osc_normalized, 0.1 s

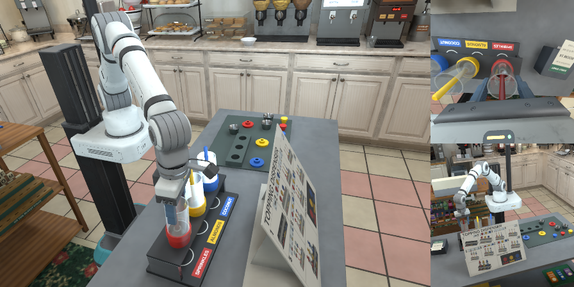R 529 -419 206, -8 0 -100, 14 -99 -1, 57. Base. Camera 799 -819 690, -31 78 -54, 94 33 -6

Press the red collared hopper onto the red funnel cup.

[-0.007, -0.001, 0.000, 0.000, 0.000, 0.000, 0.13, 0.000, 0.000, 0.000]
